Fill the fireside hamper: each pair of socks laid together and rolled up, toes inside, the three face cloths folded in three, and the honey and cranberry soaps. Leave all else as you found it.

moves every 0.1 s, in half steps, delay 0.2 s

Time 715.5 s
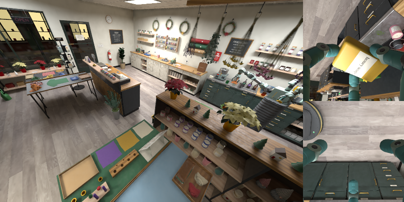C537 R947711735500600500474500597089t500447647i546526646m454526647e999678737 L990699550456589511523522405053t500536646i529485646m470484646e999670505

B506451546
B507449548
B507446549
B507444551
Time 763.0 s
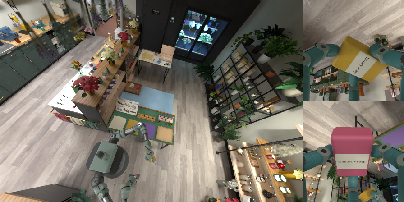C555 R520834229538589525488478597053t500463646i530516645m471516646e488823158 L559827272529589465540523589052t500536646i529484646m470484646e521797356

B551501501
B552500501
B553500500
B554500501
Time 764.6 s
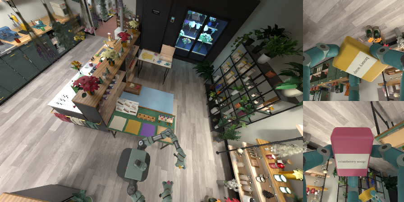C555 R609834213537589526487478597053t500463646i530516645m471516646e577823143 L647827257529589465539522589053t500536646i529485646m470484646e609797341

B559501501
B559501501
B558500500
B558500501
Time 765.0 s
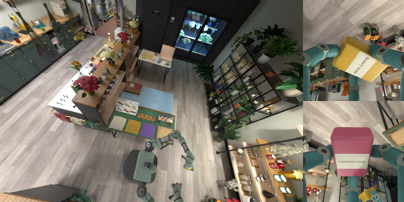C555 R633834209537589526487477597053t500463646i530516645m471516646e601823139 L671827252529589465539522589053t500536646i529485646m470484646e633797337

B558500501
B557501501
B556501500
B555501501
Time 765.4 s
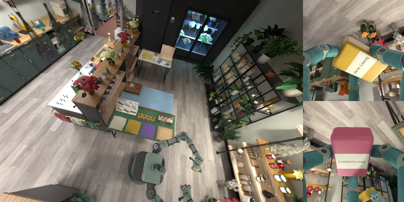C555 R656834205537589526487478597053t500463646i530516645m471516646e625823135 L695827249529589465539522589053t500536646i529485646m470484646e656797332

B555500501
B554500501
B552500500
B551501500
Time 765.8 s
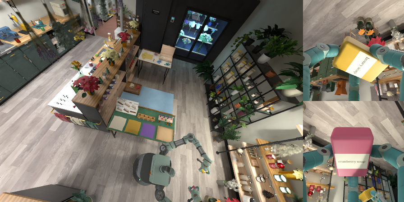C555 R679834202537589526487478597053t500463646i530516645m471516646e648823131 L717827245529589465539522589053t500536646i529485646m470484646e678797329

B550501501
B549501501
B548500501
B546500500
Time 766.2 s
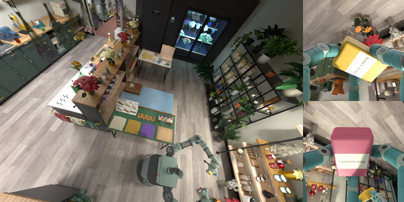C555 R700834198537589526487477597053t500463646i530516645m471516646e669823127 L738827242529589465538522590053t500536646i529485646m470484646e699797325

B545500501
B543500501
B542500501
B540501500
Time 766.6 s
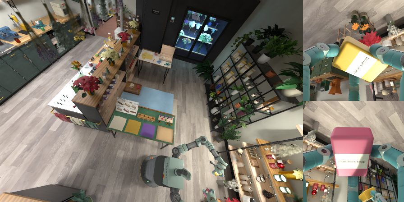C555 R719834195537589526486478596053t500463646i530516645m471516646e688823124 L757827239529589465538523590053t500536646i529485646m470484646e718797322

B538501500
B536500500
B534500501
B532500501
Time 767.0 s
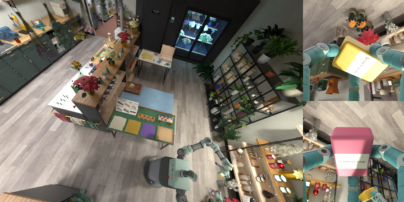C555 R736834192537589526486477596053t500463646i530516645m471516646e705823122 L774827236529589465538522590053t500536646i529485646m470484646e734797320

B530500500
B529500500
B527501500
B524501501
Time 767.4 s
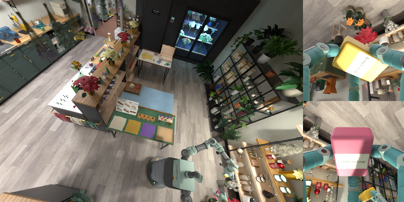C555 R747834191537589526486478596053t500463646i530516645m471516646e718823119 L785827234529589465538522590053t500536646i529485646m470484646e747797318

B522500500
B520500500
B518500500
B515500501
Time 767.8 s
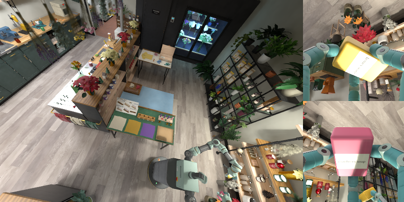C555 R759834189537589526486477596053t500463646i530516645m471516646e728823118 L797827233529589465538523590053t500536646i529485646m470484646e757797316

B513500500
B511500500
B509500500
B507500500
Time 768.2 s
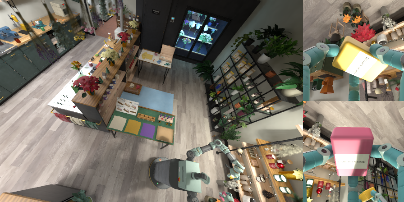C555 R765834188537589526486477596053t500463646i530516645m471516646e735823117 L803827232529589465538522590053t500536646i529485646m470484646e764797315

hold
B502500500
hold
hold
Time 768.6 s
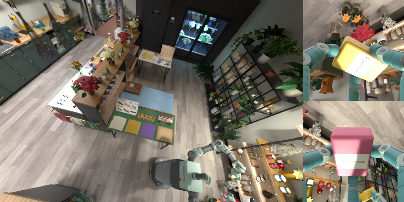C555 R769834187537589526486477596053t500463646i530516645m471516646e738823116 L807827231529589465538522590053t500536646i529485646m470484646e767797315

hold
hold
hold
B502501500
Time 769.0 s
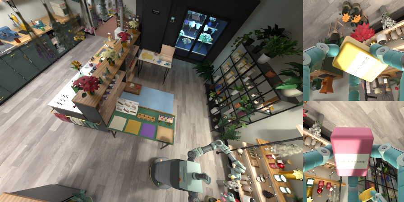C555 R768834187537589526486478596053t500463646i530516645m471516646e738823116 L806827231529589465538522590053t500536646i529485646m470484646e767797315

B506503500
B512505499
B517507499
B522509499
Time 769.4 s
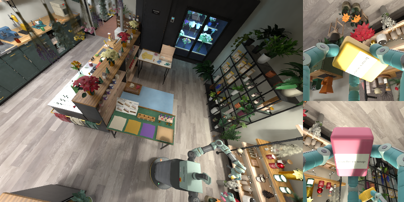C555 R769834187537589526486477596053t500463646i530516645m471516646e739823117 L807827231529589465538522590053t500536646i529485646m470484646e768797315

B527511499
B532512498
B536514498
B539516498
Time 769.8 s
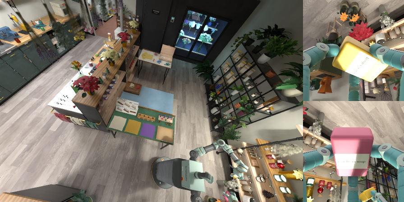C555 R778834189537589526486477596053t500463646i530516645m471516646e748823118 L816827233529589465538522590053t500536646i529485646m470484646e777798316

B543518498
B546519497
B549520497
B551520497
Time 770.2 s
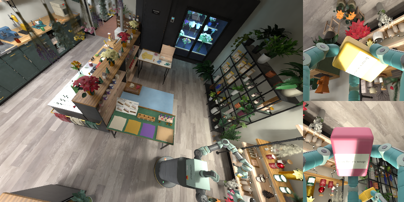C555 R794834192537589526487477597053t500463646i530516645m471516646e763823121 L833827235529589465539522589053t500536646i529485646m470484646e794797319

B554521498
B555522497
B556523497
B556523497
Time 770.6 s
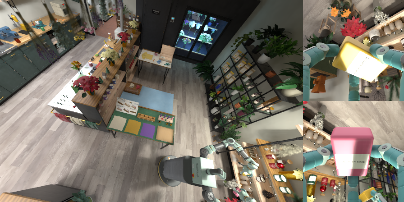C555 R816834196537589526488478597053t500463646i530516645m471516646e785823125 L855827239529589465539522589053t500536646i529485646m470484646e817797323

B556523497
B555522497
B555522497
B553521497
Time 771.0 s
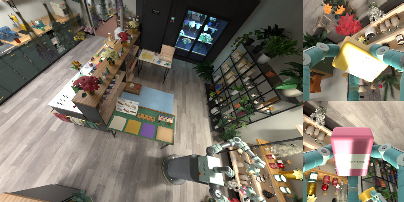C555 R840834200538589525489477597053t500463646i530516645m471516646e808823130 L879827243528589465540522589053t500536646i529485646m470484646e842797327

B551521497
B549520498
B546519498
B542517498
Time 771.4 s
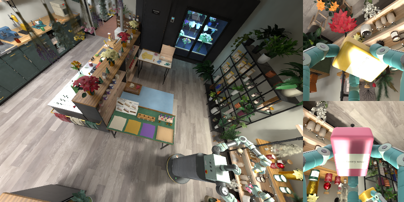C555 R863834203538589525489478597053t500463646i530516645m471516646e830823134 L903827246528589464541523588053t500536646i529485646m470484646e866797331

B539515498
B535514498
B531512498
B526511498
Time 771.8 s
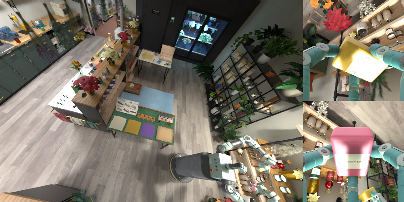C555 R882834206538589525490478597053t500463646i530516645m471516646e848823137 L922827249528589464541523588053t500536646i529485646m470484646e885797334

B521509499
B515507499
B511504500
hold
